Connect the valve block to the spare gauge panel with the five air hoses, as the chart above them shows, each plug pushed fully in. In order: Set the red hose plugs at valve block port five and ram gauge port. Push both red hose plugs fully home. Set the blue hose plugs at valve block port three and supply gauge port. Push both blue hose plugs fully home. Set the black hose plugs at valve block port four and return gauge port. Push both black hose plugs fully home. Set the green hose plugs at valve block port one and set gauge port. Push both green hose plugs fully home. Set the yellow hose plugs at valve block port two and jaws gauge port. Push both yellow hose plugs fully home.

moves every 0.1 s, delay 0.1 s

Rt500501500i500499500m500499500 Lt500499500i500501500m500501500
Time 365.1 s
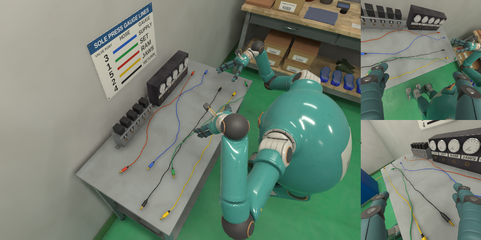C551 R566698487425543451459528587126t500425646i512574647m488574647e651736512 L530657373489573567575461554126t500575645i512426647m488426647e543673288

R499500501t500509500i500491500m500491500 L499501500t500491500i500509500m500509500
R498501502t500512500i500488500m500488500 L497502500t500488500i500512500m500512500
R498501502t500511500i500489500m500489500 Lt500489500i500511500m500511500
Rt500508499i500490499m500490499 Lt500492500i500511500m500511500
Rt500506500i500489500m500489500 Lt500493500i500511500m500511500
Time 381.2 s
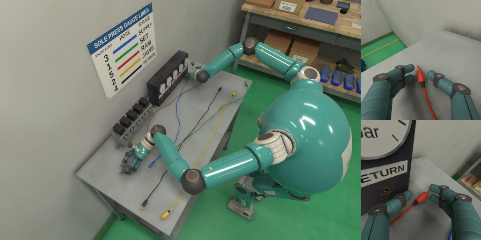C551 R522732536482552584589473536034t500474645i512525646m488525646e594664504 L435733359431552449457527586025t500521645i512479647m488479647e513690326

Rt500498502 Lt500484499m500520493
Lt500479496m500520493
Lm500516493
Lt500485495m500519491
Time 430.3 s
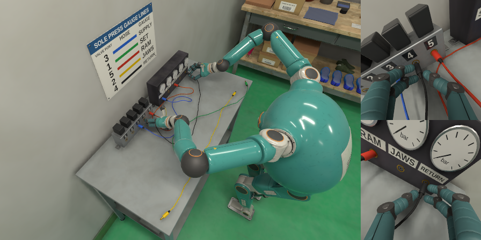C551 R519726524425555537512456589013t500487646i512520646m488513644e622653523 L461726424430554546571545555011t500513645i512481646m488488645e512662331

Ri500497500m500502501 Li500502501m500497502
Rt500496500m500503502 Lt500504500m500496502
Rt500499500 Lt500502500m500496502
Ri500500501m500502501 Lt500491499i500502500m500507499
Lm500508499
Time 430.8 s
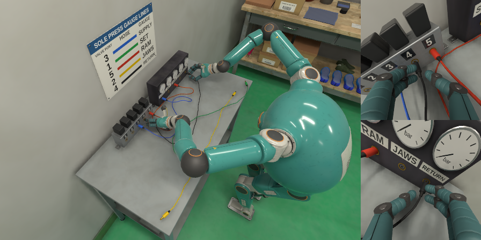C551 R519726523425554538511454588016t500482646i512516646m488515646e622653522 L462726424430554546570546554015t500517645i512484646m488486646e512662331

Rm500501500 Li500501500
Lm500504500
Lt500497500m500505500
Lt500495499m500507499
Lt500494499m500509498
Lt500493498m500510496
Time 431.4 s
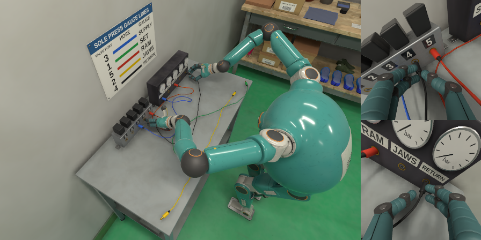C551 R519726523425554538511454588017t500482646i512516647m488516647e622653522 L462726424430554546570546554002t500508646i512485646m488493647e512662331

Lt500492497m500511495
Lt500491495m500512492
hold
hold
hold
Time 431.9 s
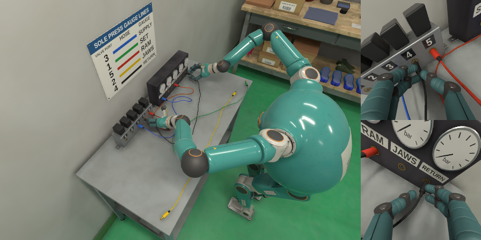C551 R519726523425554538511454588017t500482646i512516647m488516647e622653522 L462726424430554546570546554001t500507645i512485646m488492646e512662331

Rt500511499i500498500m500490499
hold
hold
hold
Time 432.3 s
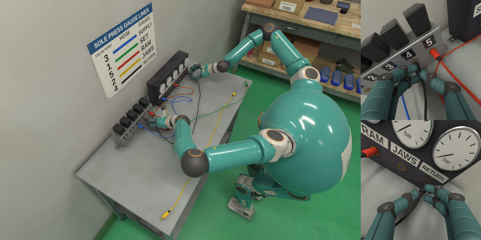C551 R519726523425554538511454588004t500491645i512515647m488509646e622653522 L462726424430554546570546554001t500507644i512485646m488492645e512662331

Rt500504499m500496499
R500500500t500506498m500494498
Rt500507497m500492497
Rt500507496m500490496
Rt500508496m500488495
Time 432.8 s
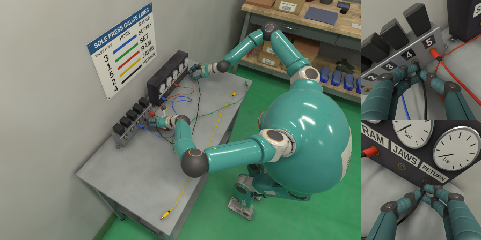C551 R519726523425554538511454588002t500492645i512515647m488508646e622653522 L462726424430554546570546554001t500507644i512485646m488492645e512662331

Rt500507496m500487494
hold
hold
R496500502 L495499502
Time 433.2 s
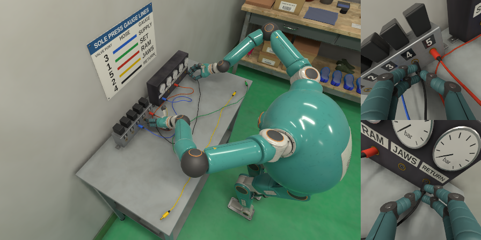C551 R519726523425554538511454588001t500492645i512515647m488507646e622653522 L462726424430554546570546554001t500507644i512485646m488492645e512662331

R492499505 L491499504
R489498507t500501500m500499500 L488498506t500501500m500502500
R487498509 L485498507500500501500m500502501e498496508
R486498509501500500500t500504500m500501501 L484498508t500498500m500501503
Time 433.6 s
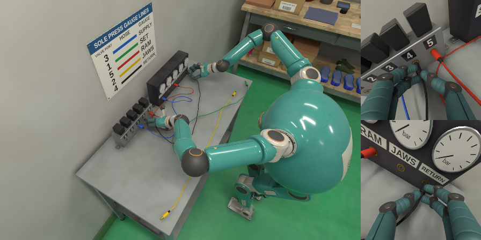C551 R518726524425555538511454588002t500491645i512514647m488505645e621653522 L460726424430555546571546554002t500509645i512485646m488494644e512662332

R488499508t500508499m500502502 L485498508500500501500t500492499m500500504
R488499507t500512497m500505504 L488500507t500486497m500497505
R488498507t500516495m500508506 L487500508t500481494m500492506
hold
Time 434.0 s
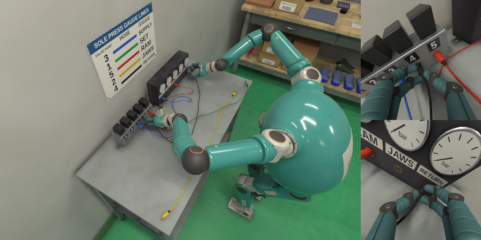C551 R517726525426556538510454588003t500489647i512514647m488504644e620653521 L459725424430555545571546554004t500513647i512485646m488499644e512661333

R487498508
hold
hold
R493499504 L493501505
R498499500 L501502503
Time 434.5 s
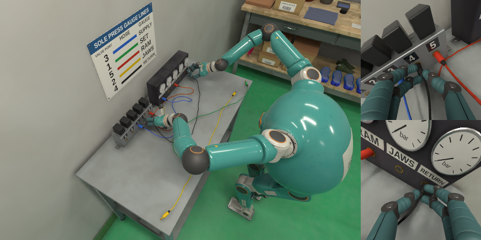C551 R517726525426556538510454588002t500490647i512514647m488505645e619653521 L459725425430556545571546553003t500511647i512485646m488497644e512661333

R502499497 L505502500
R505499496 L507501498
R504499498t500498497m500495495 L505501498t500501497m500502497
Rt500494496i500499499m500494495 Lt500505497
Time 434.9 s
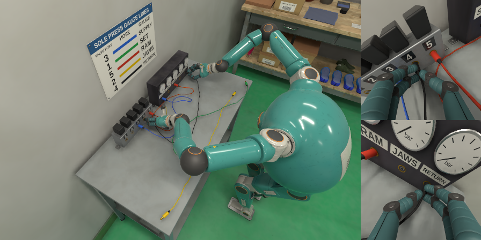C551 R518726523425555538511454588000t500496646i512515647m488512649e621653522 L462726425430554546571546554000t500503645i512485646m488488649e512661332

R502499500t500492495m500494496 Lt500510497
Rt500494496 Lt500507499
Rt500500501i500501500m500497498 Lt500501501m500503498
Rt500503504 Lt500497502
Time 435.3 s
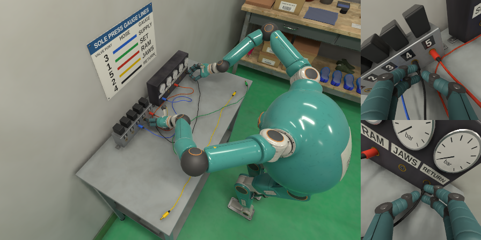C551 R519726523425555538511453588005t500489641i512514646m488507645e621653522 L462726424429554545570547554005t500511642i512485646m488492645e512661331

Rt500505504 Lt500496502
hold
Rt500486501i500506500m500517502 Lt500514501i500493500m500484502
Rt500482500m500520502 Lt500518501i500492500m500479502
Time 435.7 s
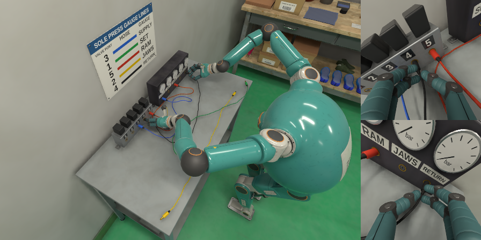C551 R519726523425555538511453588002t500491645i512515646m488507645e621653522 L462726424429554545570546554003t500508644i512485646m488492645e512661331

R499500500m500517502 L499500501m500482502
Rt500496500m500505501 Lt500506500m500494500
Rm500498500 Lm500501500
Rt500503500 Lt500499500
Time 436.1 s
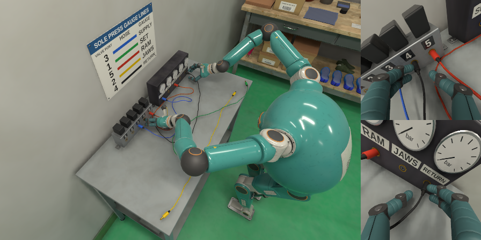C551 R518726523425554538511453588030t500475645i512520646m488524647e621653522 L462726425429554545570546554032t500525645i512478646m488474647e512661332

Lm500502500
Rt500501500
R502498499500502501500e498497498 L501498499500498500500
R505494497500504501500 L504495498500493501500
R510488494500508501500 L508491496501487501500
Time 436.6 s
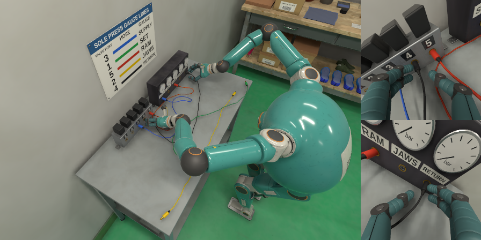C551 R519725523426554540513453588026t500478645i512520646m488521647e621652522 L462725424428554543569547556030t500524645i512477646m488477647e512661332

R516485492499512501500 L512487493501481501500
R522483490499515502500 L515485489502476502500
R528485488499517503500 L516486484502473502500
R532490487499518503500e495491493 L514489480502470502500e494495528
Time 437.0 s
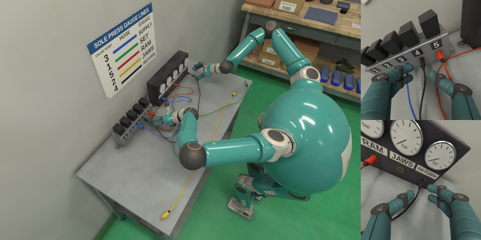C551 R526719520432553551528455585026t500478645i512520646m488521647e621648521 L466720421418552525551546572030t500524645i512477646m488477647e511660338

R534495488499519502500e492492492 L512492477502469502500
R535499489499519502500e490497493 L509496475502469502500
R535501489499519502500e489500494 L507499474502469502500
R535503490499519502500e487502493 L506501473502469502500e498497523
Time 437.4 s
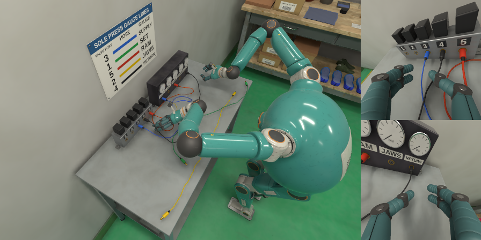C551 R543716514448551569555458572026t500478645i512521646m488521647e618646517 L472716408414549484507543590030t500524645i512477646m488477647e508660351

R536504490499519502500e487502493 L506502473502470502500e501489523
R536502490499519503500e488502493 L506501474502470502500e502485521
R535502490499519503500e486497488 L506501473502469502500e503484519
R534502490498519502500e485489484 L505501473503469502500e506485516
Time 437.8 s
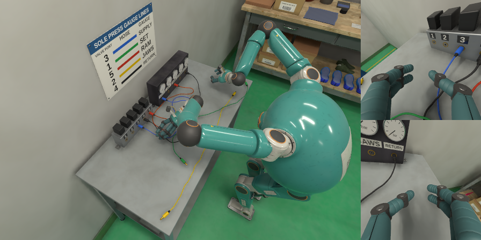C551 R560717510467550580575462554026t500478645i512521646m488521647e612646514 L475717395429548448465539585030t500524645i512477646m488477647e509655360

R535502490498519502500e486485481 L504501473503470502500e505486512
R535502490499519502500e487484480 L505502473503470502500e505487510
R535502490499519502500e488484479 L505502472503470502500e504489508
R535503491498519502500e491484480 L505504473502470502500e501498501
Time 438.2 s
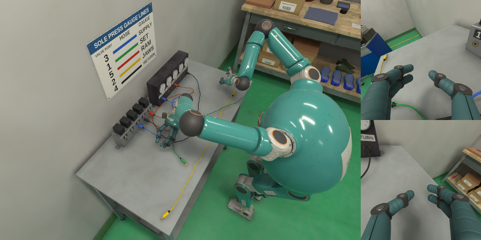C551 R574717506486550585587466535026t500478645i512521646m488521647e608641508 L478718384454549426432535565030t500524645i512477646m488477647e511650364

R534504493499519502500e493486483 L505507475503471502500e496507495
R529508498499517502500e495497493 L506510478503474501500e496511492
R520512503499514502500 L505510483502478501500
R512514507499511501500 L504510489501483501500
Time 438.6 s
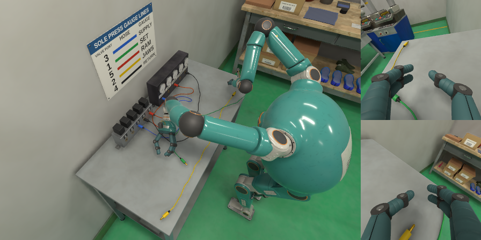C551 R589719503507551586595470510026t500478645i512521646m488521647e605636501 L481721372488551415410530531030t500524645i512477646m488477647e510651363

R504512508499508501500 L503509493501488500500
R500507506499505501500 L502505496501493500500
hold
hold
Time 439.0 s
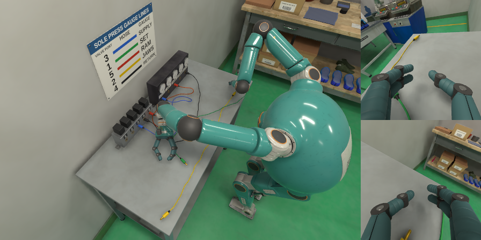C551 R592724506517553583596471498026t500478645i512521646m488521647e604640504 L483724369504552415405529513030t500524645i512477646m488477647e509655362

hold
B498498500
B492491502
B484483503
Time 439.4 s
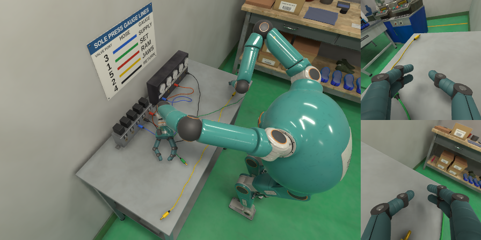C551 R593724506517553583596471498026t500478645i512521646m488521647e605640504 L483725369504552415405529513030t500524645i512477646m488477647e510655362

B478477504
B476475504
B479477504
B485484503
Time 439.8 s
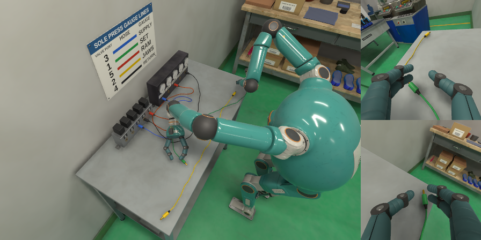C551 R605724508516553583596472500026t500478645i512521646m488521647e616640506 L498724370505552415405529512030t500524645i512477646m488477647e522655363

B494493501
hold
hold
hold
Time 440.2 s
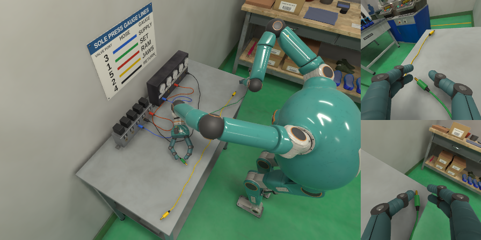C551 R608724509516553584596471500026t500478645i512521646m488521647e621640507 L501725370506552415405529512030t500524645i512477646m488477647e528655363

hold
hold
hold
hold
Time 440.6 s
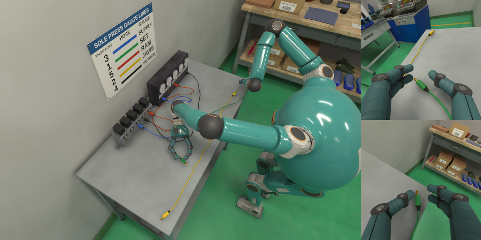C551 R608724509516553584596471500026t500478645i512521646m488521647e621640507 L501724370506552415405529512030t500524645i512477646m488477647e528655363

R501503500 L501503501500496500500t500498500i500501500m500502500
R501507499 L503507502500491500500t500491497i500507498m500507498
R501511499 L503511503500488500500t500496499i500503499m500503499
R501512499 L502513503500487500500t500490497i500508498m500508498
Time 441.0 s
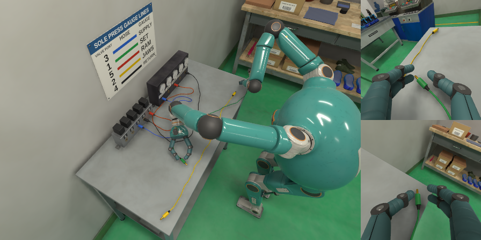C551 R609726508516553584596471500026t500478645i512521646m488521647e620641507 L502726370513552416404529503022t500520644i512480646m488480646e528656364

R501513499 L502514502500490500500t500504502i500498501m500498501
R501513500 L501514501501494500500
R500510500 L500511501t500506502
R500506500 L500508501
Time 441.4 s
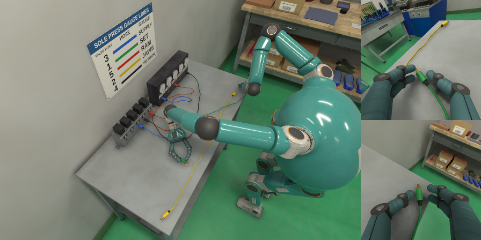C551 R609732508516553584596471500026t500478645i512521646m488521647e617646507 L503732371524553419405529491023t500521645i512481646m488480646e526662367

R500504500
hold
Rt500498501
hold
Rt500497501 L501503500t500502501
Lt500503501
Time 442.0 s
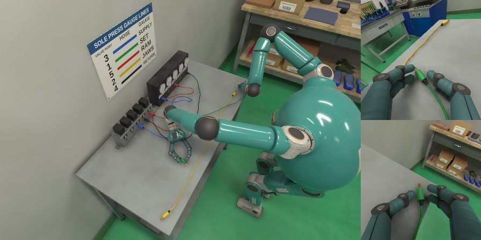C551 R609732508515552584596472500024t500480645i512521646m488521647e616647507 L503733371524553418405528491024t500521645i512480646m488479646e526663368

Rt500496501 Lt500502500i500497500m500509500
Rt500496502 Lt500497501m500520494
Lt500479496m500520493
Rt500495502 Lm500516493
R501503500 Lm500517492
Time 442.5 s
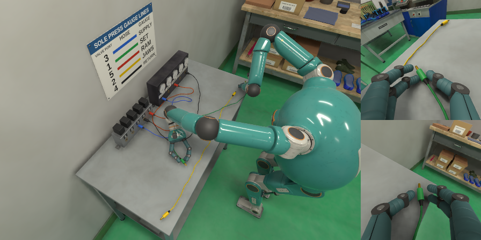C551 R609732508515552584596472500024t500480645i512521646m488521647e616647507 L503733371524553418405528491015t500517645i512477646m488492644e526663368

Lt500487496m500521489
Lm500522488
Rt500494502 L500502500
hold
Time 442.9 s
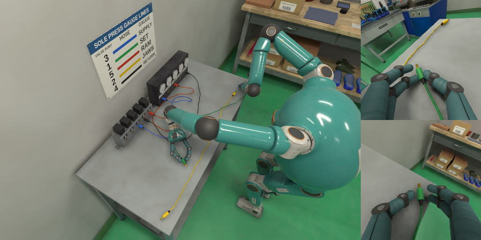C551 R609732508515552584596472500024t500479645i512521646m488521647e616647507 L503733371524553419405529491012t500513646i512477646m488490644e526663368

hold
Rt500501500i500502500m500483497
Rt500516498m500480493
Rt500523494m500480493
Rm500485493
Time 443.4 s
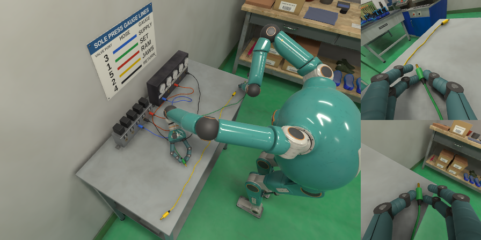C551 R609732508515552584596472500012t500487645i512522646m488510644e616647507 L503733371524553418405529491012t500513646i512477646m488490644e526663368

Rt500516494m500481490
Rm500480489
hold
Rm500480490
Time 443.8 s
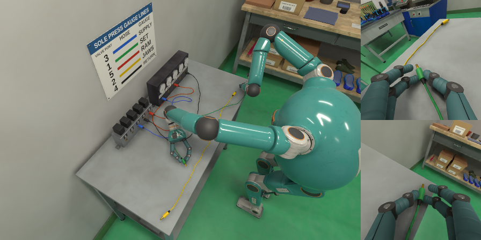C551 R609732508516552584596471500011t500488646i512522646m488510643e616647507 L503733371524553418405529491012t500513646i512477646m488490644e526663368

hold
hold
R500496500 L500496500
R499489499 L500488500
R497479499 L497479500
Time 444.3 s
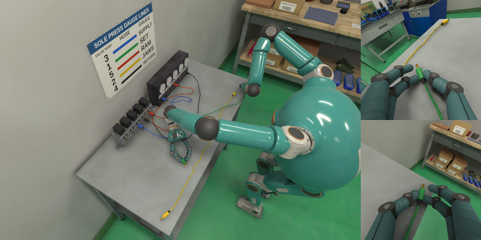C551 R609732508516553584596471500011t500488646i512522646m488510643e617646507 L503733371524553419405529491012t500513646i512477646m488490644e526663367

R495475498 L494475501
R491476496 L491476503e505483509
R489479496 L490480504e505484514
R493488498 L493488503e503491510
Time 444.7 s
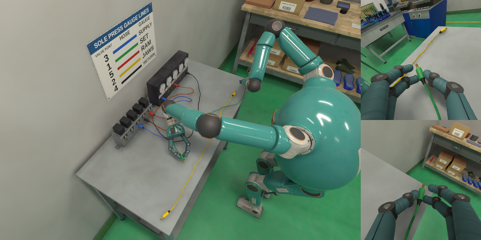C551 R606721507516553584596472500011t500488646i512522646m488510643e621637506 L500722372524553419405529491012t500513646i512477646m488490644e528655369

R498497499 L498496501
hold
R500500500
hold
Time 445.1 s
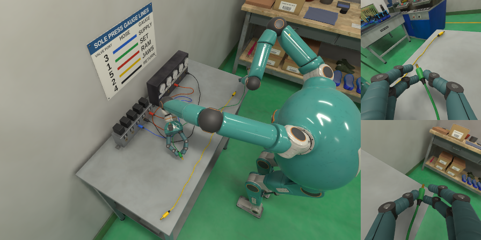C551 R605719507516553584596471500011t500488646i512522646m488510643e621637506 L499720373524553419405529491012t500513646i512477646m488490644e529654370

hold
R500500500500499500500 L500501499
hold
L500501500
L500501500
hold
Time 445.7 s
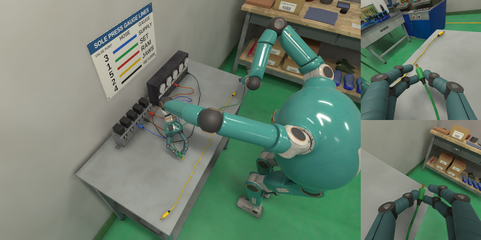C551 R605719507515553584596471501011t500488646i512522646m488510643e622637506 L499720373524553419405529491012t500513646i512477646m488490644e529655370

hold
R494497497500498500500 L497499501500504500500
R487494494500495500500 L493497501500510500500
R478492490500492500500e494493487 L489495502500516500500
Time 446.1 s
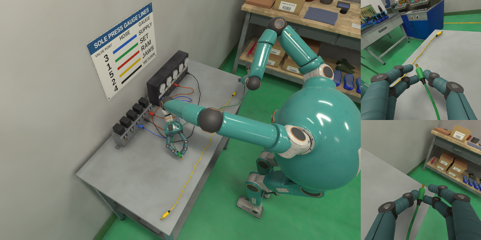C551 R603718506513553584596471503011t500488646i512522646m488510643e621637506 L498720373520553418404529495012t500513646i512477646m488490644e529654370

R470492487500489500500 L486494503500522500500
R462495484500487500500 L482495504500527500500
R458498483500485500500 L480496504501529500500
R456501483500484500500 L479498504501530500500
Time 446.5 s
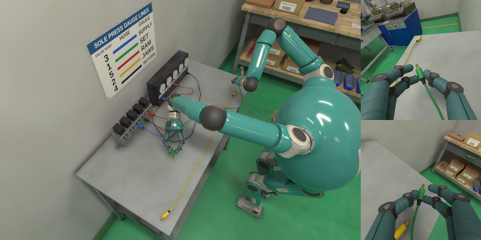C551 R588715500499553585594471519011t500488646i512522646m488510643e618635500 L490717375490553416409529529012t500513646i512477646m488490644e530650369

R456501484500484500500 L479499504500530500500
R456501484500484500500e490502487 L479500505500530500500
R456501484499484501500e490502486 L478501505500530500500e502498472
R456501483500484501500 L478501504501531499500e499507462
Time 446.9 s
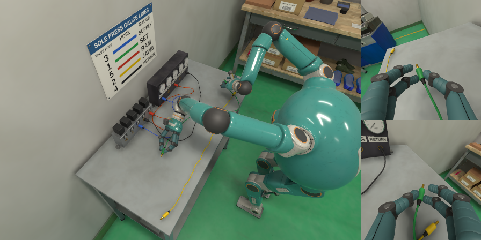C551 R568716493479553582586471541011t500488646i512522646m488510643e612636493 L480717377454553429432530567012t500513646i512477646m488490644e531645362

R456501483500484500500 L478502503501531499500e500512457
R456501484500485500500 L478501504501531500500e503512457
R456502485499485500500 L477501504501530500500e506512457
R456502484499484501500 L477500505501530500500
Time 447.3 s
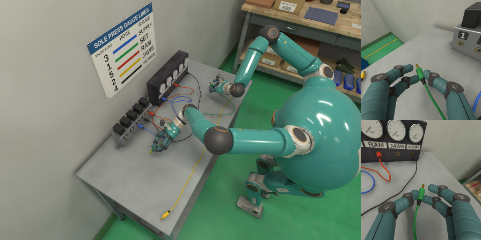C551 R547716486461553575575471560011t500488646i512522646m488510643e608638488 L469718380427555458470530591012t500513646i512477646m488490644e532649345

R456502484500484501500 L477502504501531501500
R456501484500484500500 L477504505501531500500
R456501485500484500500 L477505505501531500500
R455502486499484501500 L477505506501531500500
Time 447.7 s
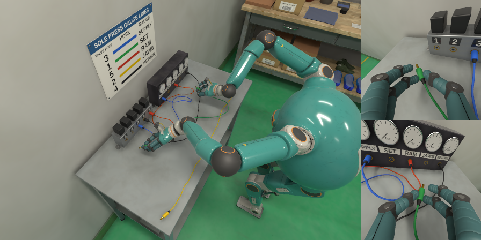C551 R524717478442553562556471578011t500488646i512522646m488510643e603644484 L458719383416555501520529593012t500513646i512477646m488490644e538653324

R455503488499484501500 L477507506501530500500
R456507494500485500500 L477508507501530500500
R458511501500485500500e494517499 L478509507501529499500
R464513507499487500500 L481508506501525499500
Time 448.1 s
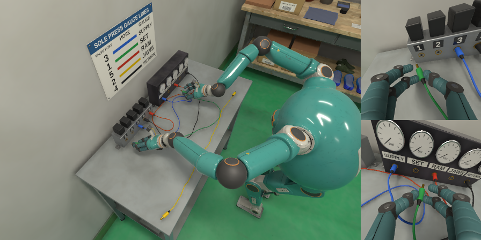C551 R504720475430554547537471588011t500488646i512522646m488510643e600651483 L448723387426556537559529575012t500513646i512477646m488490644e540656319

R473512510499490501500 L485505506501520500500
R482510510500492501500 L489504504501514501500
R489507508500495500500 L492501503501510501500
R495504504500498500500
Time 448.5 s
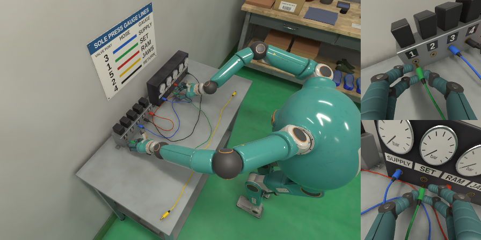C551 R496724478425554538526471592011t500488646i512522646m488510643e599657484 L444725389436555553575528560012t500513646i512477646m488490644e537653326

hold
hold
L500500500
hold
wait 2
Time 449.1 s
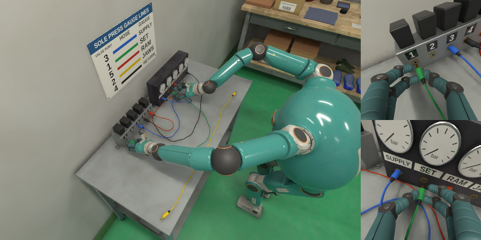C551 R495725478424554537525471592011t500488646i512522646m488510643e599658485 L444725390437555555576528559012t500513646i512477646m488490644e536652328

hold
hold
L500499500
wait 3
R497500501500499500500 L499500501
R495499502 L498500501500501500500
